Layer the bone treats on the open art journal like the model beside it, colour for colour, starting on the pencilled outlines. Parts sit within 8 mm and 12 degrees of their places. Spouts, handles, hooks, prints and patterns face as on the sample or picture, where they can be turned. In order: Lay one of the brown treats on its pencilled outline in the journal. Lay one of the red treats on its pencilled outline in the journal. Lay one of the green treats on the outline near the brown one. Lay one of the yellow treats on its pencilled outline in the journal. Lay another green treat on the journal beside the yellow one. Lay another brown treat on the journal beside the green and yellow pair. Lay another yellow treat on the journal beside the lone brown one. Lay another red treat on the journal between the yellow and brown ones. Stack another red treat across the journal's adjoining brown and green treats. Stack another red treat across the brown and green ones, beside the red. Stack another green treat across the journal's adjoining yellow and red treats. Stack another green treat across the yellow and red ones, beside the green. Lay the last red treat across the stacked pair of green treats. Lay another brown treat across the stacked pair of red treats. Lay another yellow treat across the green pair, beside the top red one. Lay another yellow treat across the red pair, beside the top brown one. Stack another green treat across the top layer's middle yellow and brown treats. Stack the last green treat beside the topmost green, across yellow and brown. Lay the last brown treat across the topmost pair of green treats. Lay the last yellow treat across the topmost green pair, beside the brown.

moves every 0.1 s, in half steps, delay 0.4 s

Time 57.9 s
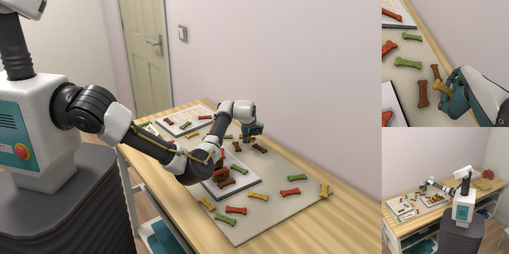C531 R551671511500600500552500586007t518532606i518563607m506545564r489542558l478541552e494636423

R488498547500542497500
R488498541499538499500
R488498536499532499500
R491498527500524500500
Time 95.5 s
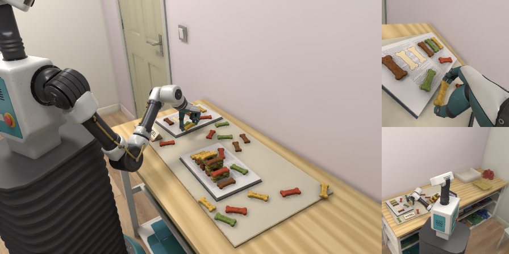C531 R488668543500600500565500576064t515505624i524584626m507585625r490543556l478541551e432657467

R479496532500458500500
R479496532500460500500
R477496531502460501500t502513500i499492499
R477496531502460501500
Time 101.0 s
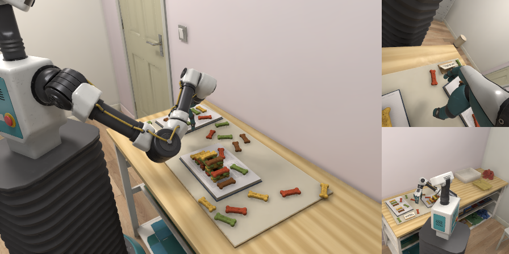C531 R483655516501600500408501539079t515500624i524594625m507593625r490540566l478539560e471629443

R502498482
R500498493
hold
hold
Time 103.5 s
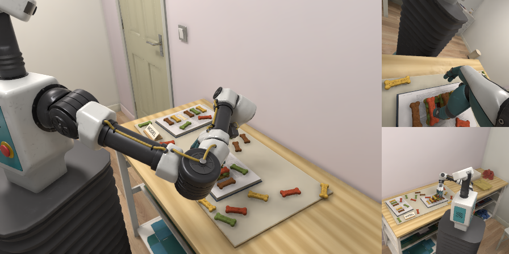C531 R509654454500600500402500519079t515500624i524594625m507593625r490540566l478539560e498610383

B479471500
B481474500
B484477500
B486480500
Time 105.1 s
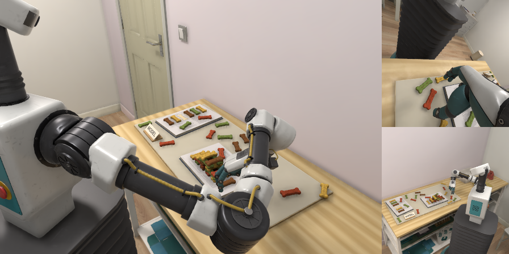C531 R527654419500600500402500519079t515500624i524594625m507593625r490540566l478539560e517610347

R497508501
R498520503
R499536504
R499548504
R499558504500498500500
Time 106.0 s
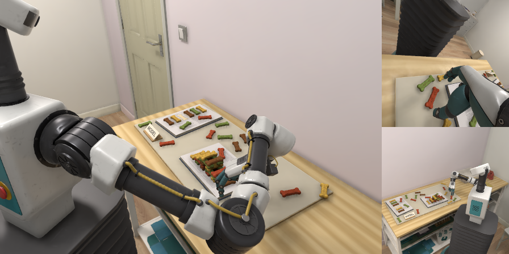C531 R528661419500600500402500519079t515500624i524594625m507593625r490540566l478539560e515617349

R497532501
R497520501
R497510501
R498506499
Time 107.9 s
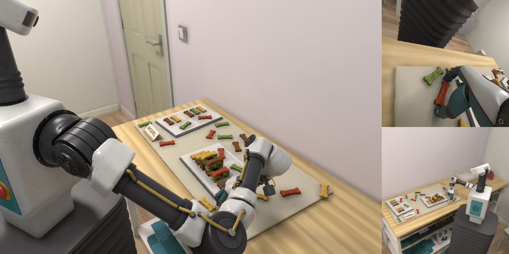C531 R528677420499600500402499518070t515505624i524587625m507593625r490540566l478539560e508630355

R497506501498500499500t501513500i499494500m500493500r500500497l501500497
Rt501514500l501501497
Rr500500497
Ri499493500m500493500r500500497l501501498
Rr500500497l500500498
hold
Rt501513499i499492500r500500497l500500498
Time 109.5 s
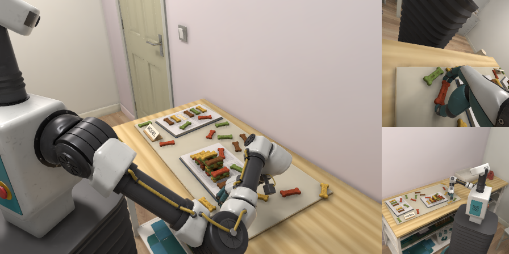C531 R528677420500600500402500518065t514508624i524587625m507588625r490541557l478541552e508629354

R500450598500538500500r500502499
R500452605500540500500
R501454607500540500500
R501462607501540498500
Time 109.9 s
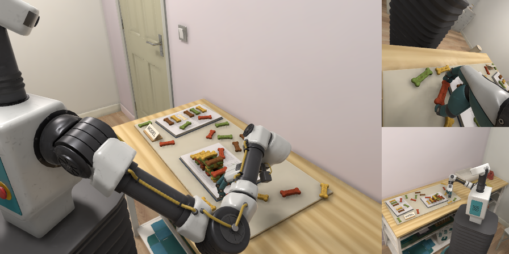C531 R528669427500600500404500527065t514508624i524587625m507588625r490542556l478542551e510629358

R501470607501542498500
R500486605501542498500
R501502607501542498500
R500520605501540498500
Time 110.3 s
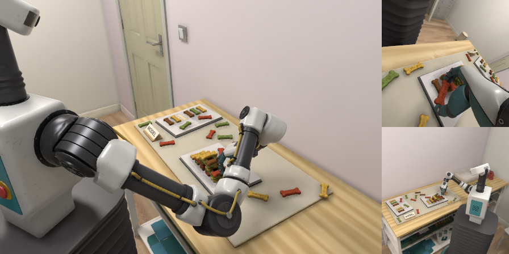C531 R529660447500600500414500551065t514508624i524587625m507588625r490543556l478542550e507634377

R502530602501540498500
R501536592501536498500
R501534578502530497500
R500528555502522497500
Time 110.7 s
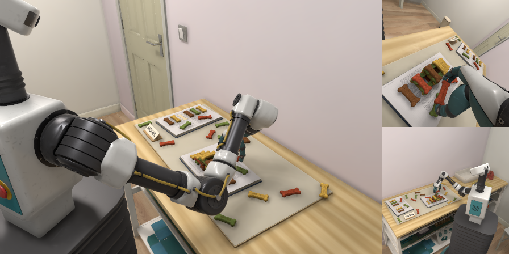C531 R529657468500600500432500573064t514508624i524587625m507588625r490543555l478542550e501636396

R499518533501514498500
R500508514
R499502504501502498500
hold
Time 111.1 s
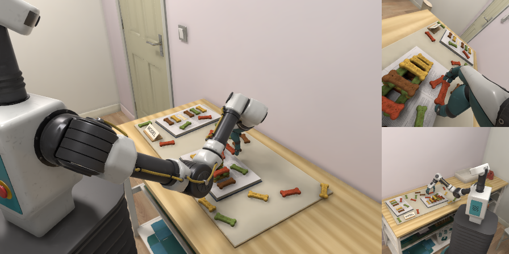C531 R530663487499600500451500587064t514508624i524587625m507588625r490543556l478542550e493635411

hold
hold
B502502501
B508508504
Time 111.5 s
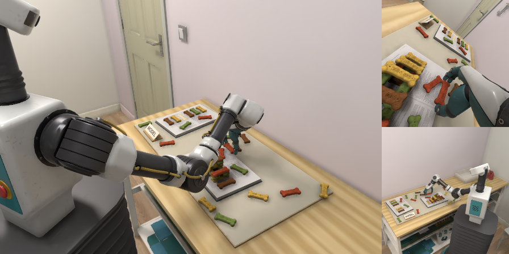C531 R530666492500600500457500590064t514508624i524587625m507588625r490543556l478542550e491635414

B516517509
R496496507498500499500 B524527514
R494498508 B531535518
R495498507 B537541522
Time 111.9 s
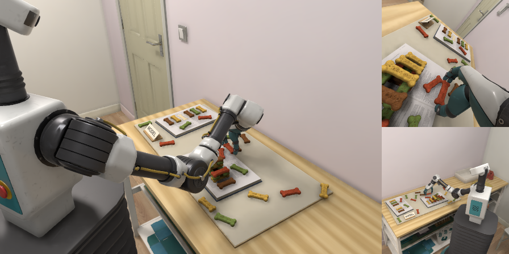C531 R530666492500600500457500590064t514508624i524587625m507588625r490543556l478542550e490635415

B541545524
B543548525
B543549525
B542547525
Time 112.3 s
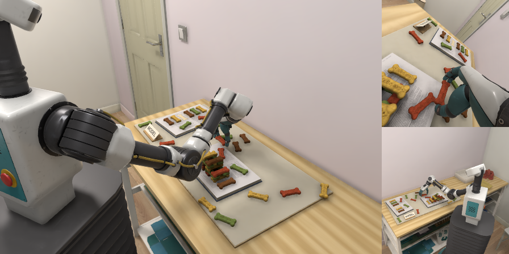C531 R521666510500600500454500589064t514508624i524587625m507588625r490543556l478542550e484635432

B539543524
B535539521
B529532517
B521524513
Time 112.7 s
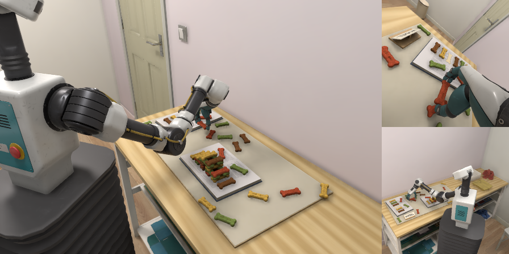C531 R502666544500600500447500585064t514508624i524587625m507588625r490543556l478542550e471635463

B513515508
B506506503
hold
hold
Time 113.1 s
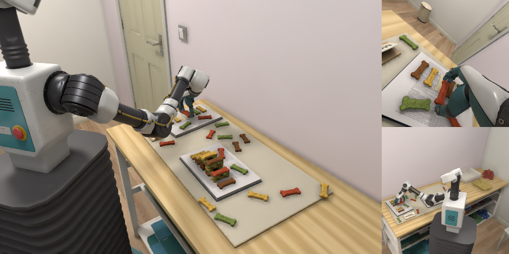C531 R483666572501600500442501581064t514508624i524587625m507588625r490543556l478542550e458635488

hold
hold
hold
hold
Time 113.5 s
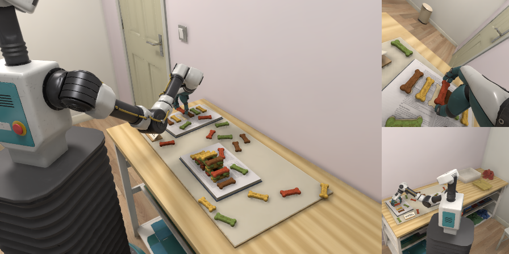C531 R479666577501600500441500581064t514508624i524587625m507588625r490543556l478542550e455635493

hold
hold
hold
hold
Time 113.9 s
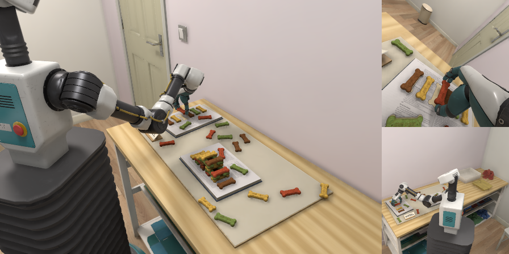C531 R479666577500600500441500581064t514508624i524587625m507588625r490543556l478542550e455635494

R494508497500502500500
R493520496
R493528496500502500500
R496526499500502500500
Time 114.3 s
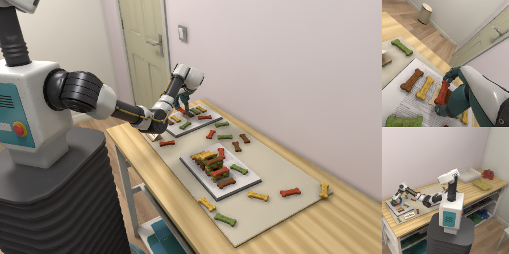C531 R479666577500600500441500581064t514508624i524587625m507588625r490543556l478542550e455635494

R496522499
R499514499
hold
R499498499
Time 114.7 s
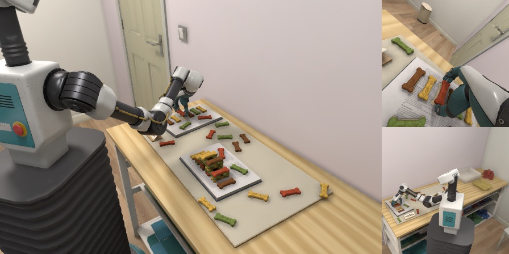C531 R478670577500600500442500581064t514508624i524587625m507588625r490543556l478542550e454636493

hold
hold
Rt500506500i500495500m500499500
R497494497t500499500i500499500m500499500
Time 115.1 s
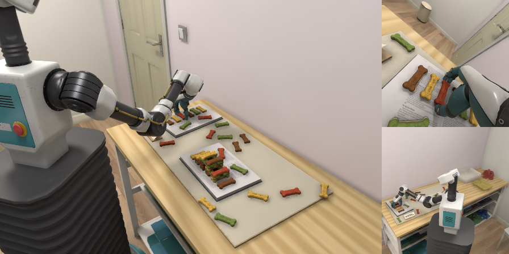C531 R478674577500600500442500582064t514508624i524587625m507588625r490543556l478542550e453637492

Rt500498500i500502500m500502500
R497492497t500496500i500504500m500505500
R499490499t500493500i500507500m500507500r500499502l500499501
R499486499t501494500i500505500m500503500r500496504l501498505
R503478494501504499500t501497500i500502500r500499505l500498504
R508470486501510499500r500499503l501498506
R520468472500518500500r500501504
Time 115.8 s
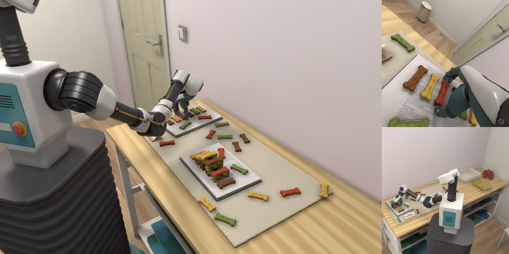C531 R478673577500600500442500582069t514505624i524589625m507590625r490543556l478542550e453637492

R529470462501526501500r500500504l501500504
R539478452500532500500l500500502
R543486447500538500500r500500502
R546490442500540500500
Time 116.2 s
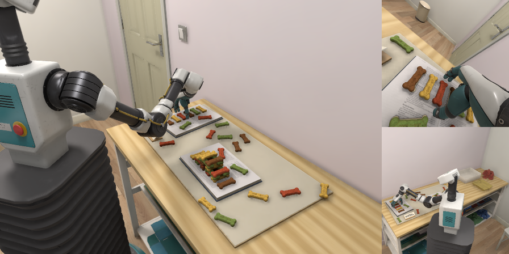C531 R479670576501600500444500583079t515500624i524594625m507594625r490541560l478540555e454638491

R548494440500542500500r500499501
R548496440500542500500r500499501
R549500442500542500500
R549502442500542500500
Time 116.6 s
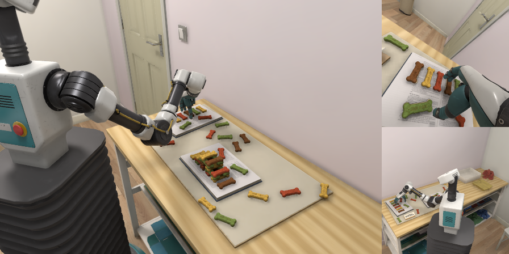C531 R487666567500600500463500593079t515500624i524594625m507594625r490541564l478539559e460641480

R548504440500542500500
R548508440500542500500
R546510442500540500500
R543510447500536500500
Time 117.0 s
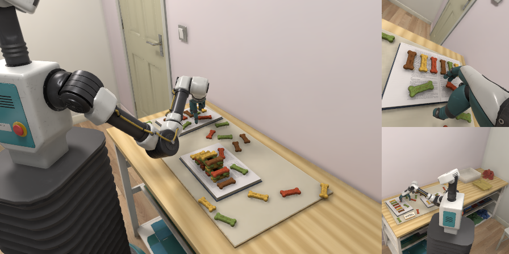C531 R496666556500600500490500600079t515500624i524594625m507594625r490540566l478539559e467643465

R536508454500530500500
R527508467500522500500
R515504479500514500500
R507500490500508500500
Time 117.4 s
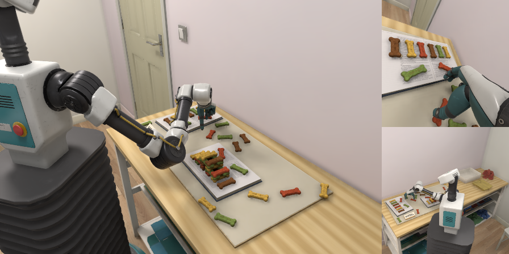C531 R506668544500600500519500598079t515500624i524594625m507594625r490540566l478539559e473641450

hold
hold
hold
R497510500499500499500
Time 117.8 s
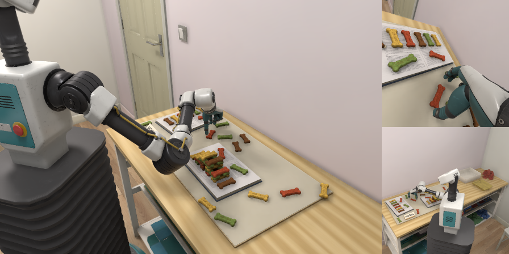C531 R512670537500600500534500594079t515500624i524594625m507594625r490540566l478539559e476638441

R497524500
R499534501
R500532500
R499524499
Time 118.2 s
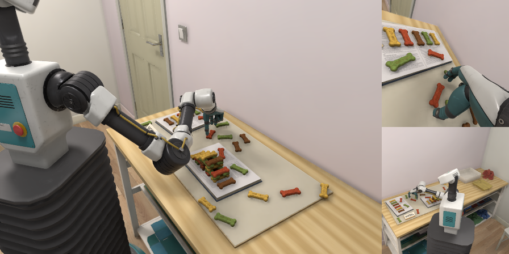C531 R513670537500600500536500593079t515500624i524594625m507594625r490540566l478539559e476638441

R499516499
hold
R497504497m500501501
hold
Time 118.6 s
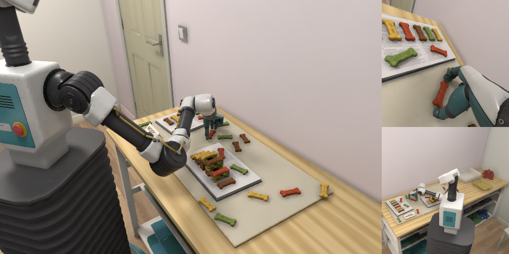C531 R513677537500600500536500593079t515500624i524594625m507594625r490540566l478539559e473641442

hold
Rt500506500i500495500m500494501
hold
Rt500507500i500495500
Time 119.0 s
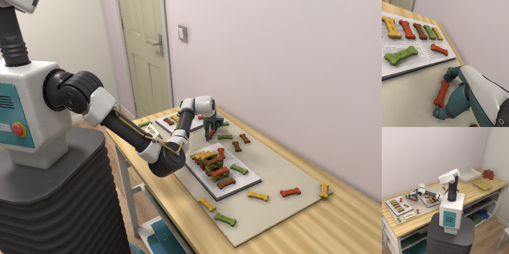C531 R513678537500600500536499593078t515500624i524593625m507593625r490540566l478539559e472642442

Rt500507500i500495500
Ri500495500
Rt500507500i500495500m500499500
Rt500505501i499499500m500498500
Rt500510501i499497500m500495500r500500498l501500499
Rt501514500i499495500m500493500r500500497l501500497
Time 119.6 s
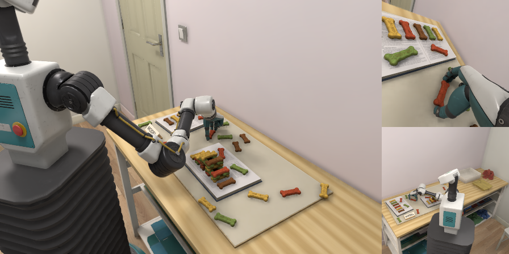C531 R513678537501600501536499593070t515504624i524586625m507592625r490540566l478539559e473642442

Ri500494500
Rr500500497l501500497
Ri500492500r500500497
Ri499492500l500501498
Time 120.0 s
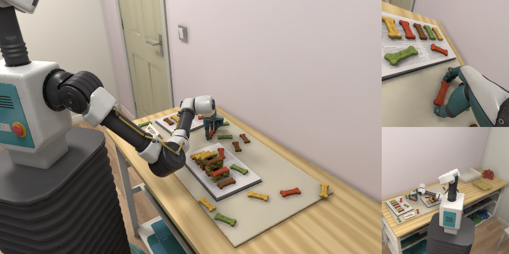C531 R513677537500600500536500593068t515506625i524586625m507592625r490540565l479539559e473642442

Rm500495500r500500497l500500498
hold
Rt501513500r500501497l500501498
R499502499
R497498500
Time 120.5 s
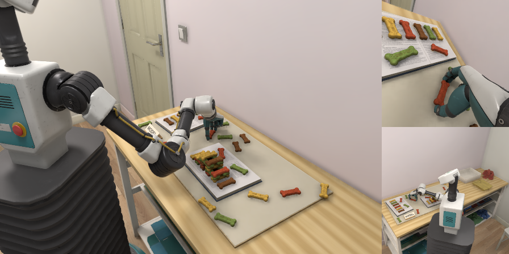C531 R513677537500600500536500593066t515506624i524586625m507590625r491540560l479540554e473642442

R497492500i499491500r499501499l500501499
R494486506
R487476518500506500500
R479466536500512500500r500501499l500501499
R468462558500518500500
